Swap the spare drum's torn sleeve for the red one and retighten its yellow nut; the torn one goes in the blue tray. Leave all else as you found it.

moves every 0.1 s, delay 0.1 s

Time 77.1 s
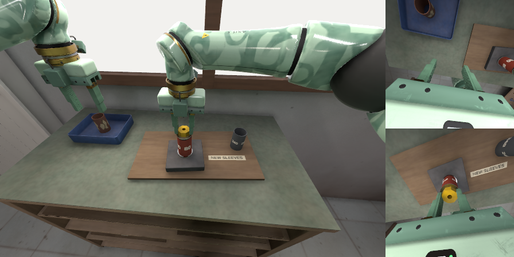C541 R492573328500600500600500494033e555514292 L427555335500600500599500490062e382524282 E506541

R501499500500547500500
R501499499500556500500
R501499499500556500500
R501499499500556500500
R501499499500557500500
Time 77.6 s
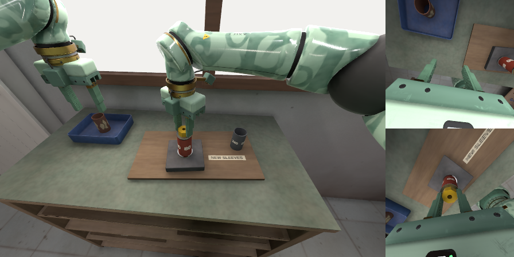C541 R492572328500600500569500428033e555516292 L427555335500600500599500490062e382524282 E506541

R501499499500557500500
R501499499500556500500
R501499499500556500500
R501499499500557500500e501507502
R501499499500556500500
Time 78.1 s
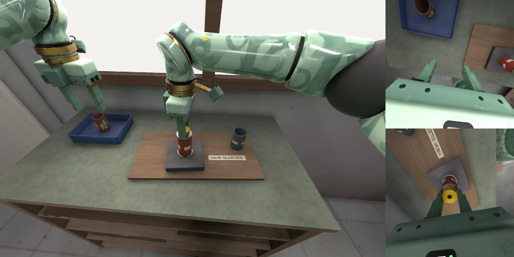C541 R492573328500600500473500404033e555518293 L427555335500600500599500490062e382524282 E506541

R501499499500557500500
R501499499500556500500
R501499499500556500500
R501499499500556500500
R501499499500556500500
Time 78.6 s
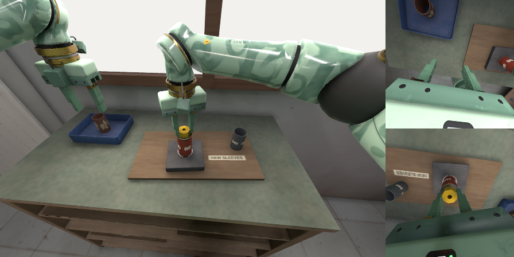C541 R492573328500600500403500476033e556521294 L427556335500600500599500490062e382525282 E506541

R501499499500556500500e500511503
R501499499500556500500
R501499499500555500500
R501499499500556500500
R501499499500557500500
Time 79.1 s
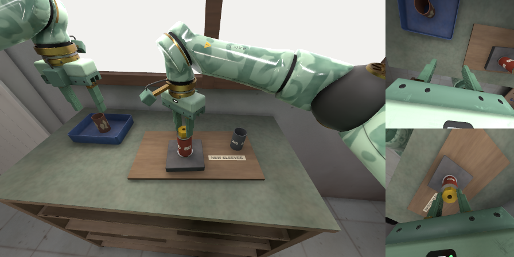C541 R492573328500600500430500572033e556526295 L427555335500600500599500490062e382524282 E506541

R501499499500556500500
R501499499500555500500
R501499499500555500500
R501499499500556500500
R501499499500553500500
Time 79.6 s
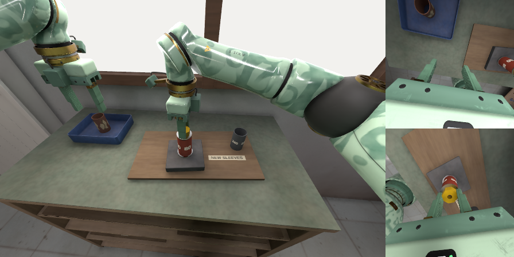C541 R492573328500600500527500596033e555530296 L427555335500600500599500490062e382524282 E506541

R501499499500535500500
R501499499500517500510
R501499499500506500500
hold
hold
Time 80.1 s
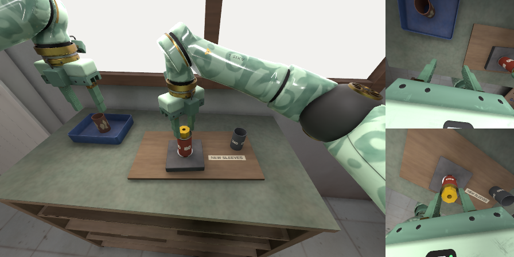C541 R492573328500600500574500567043e555532296 L427555335500600500599500490062e382524282 E506541

R499500500500496500500
R500500500501477500500
R500499499501455500500e500495500
R500499499500445500500
R500499499500444500500
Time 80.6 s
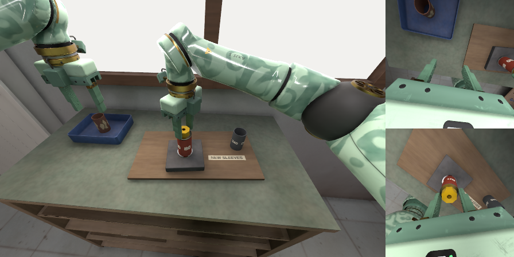C541 R492573328500600500548500588043e555531296 L427555335500600500599500490062e382524282 E506541

R500499499500444500500
R500499499500444500500
R500499499500444500500
R500499500500445500500
R500499500500444500500
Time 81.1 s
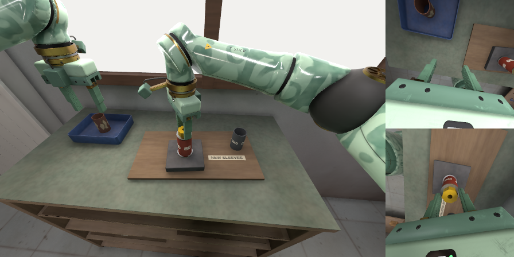C541 R492573328500600500439500579043e556525295 L427555335500600500599500490062e382524282 E506541

R500499499501444500500
R500499499501444500500
R500499499500444500500
R500499500500444500500
R500499500500444500500e500497499
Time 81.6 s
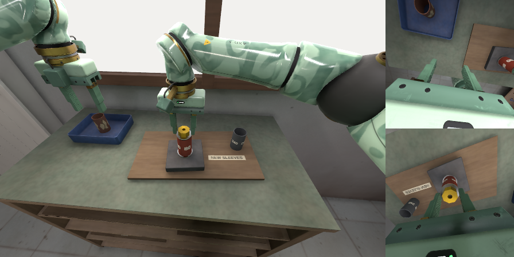C541 R492573328500600500400500498043e556521294 L427555335500600500599500490062e382524282 E506541

R500499499500444500500
R500500499500443500500
R500499499500443500500
R500499499500445500500
R501499500500445500500
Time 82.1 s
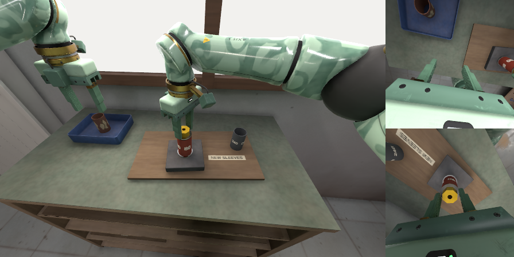C541 R492573328500600500453500412043e555519293 L427555335500600500599500490062e382524282 E506541

R500500500500443500500
R500499499500444500500
R500499499500444500500
R501499499500444500500
R501500500500444500500
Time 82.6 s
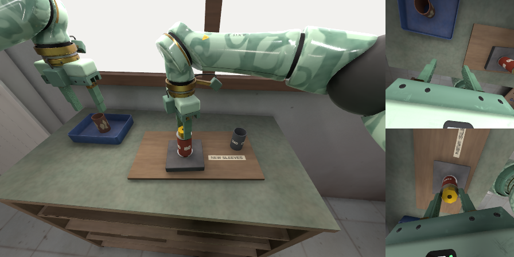C541 R492573328500600500561500421043e555516292 L427555335500600500599500490062e382524282 E506541

R500499500500444500500
R500499499500448500500
R500499499500464500500
R500499500500482500500
hold
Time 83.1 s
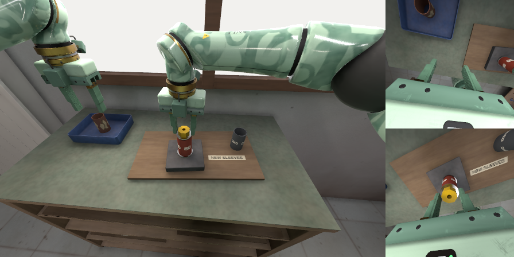C541 R492573328500600500600500490043e555514292 L427555335500600500599500490062e382524282 E506541

R500500499
hold
R500499499500500500460
R500499500500500500460
R500499500500500500460
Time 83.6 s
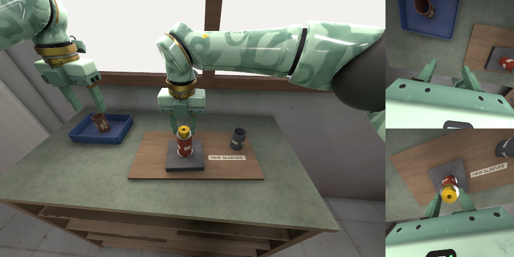C541 R492573328500600500600500495043e555514292 L427555335500600500599500490062e382524282 E506541

R501500499500500500490
R501500499500500500490
R501500499500500500490
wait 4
R501500499500523500500
R501500499500547500500e501507503
R501500499500556500500
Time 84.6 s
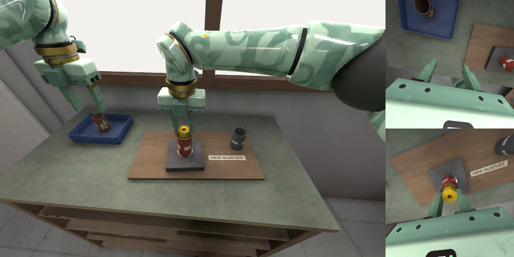C541 R492573328500600500599500483033e555514292 L427555335500600500599500490062e382524282 E506541

R501500499500556500500
R501500499500556500500
R501500499500557500500
R501500499500557500500
R501500499500557500500
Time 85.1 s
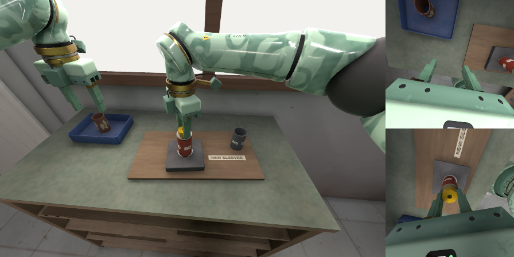C541 R492573328500600500536500407033e555517293 L427555335500600500599500490062e382524282 E506541

R501500499500558500500
R501500499500557500500
R501500499500557500500
R501500499500557500500
R501500499500557500500e502508502
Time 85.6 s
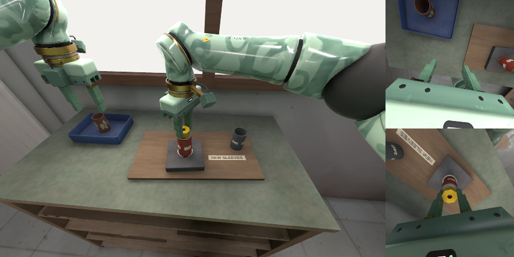C541 R492573328500600500437500423033e555519293 L427555335500600500599500490062e382524282 E506541

R501500499500556500500
R501500499500557500500
R501500499500557500500
R501500499500556500500
R501500499500557500500
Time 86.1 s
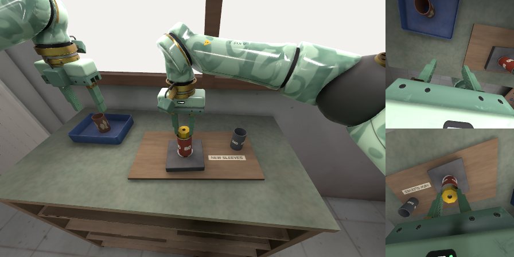C541 R492573328500600500401500516033e556522294 L427555335500600500599500490062e382524282 E506541

R501500499500557500500e499511503
R501500499500557500500
R501500499500555500500
R501500499500556500500
R501500499500556500500
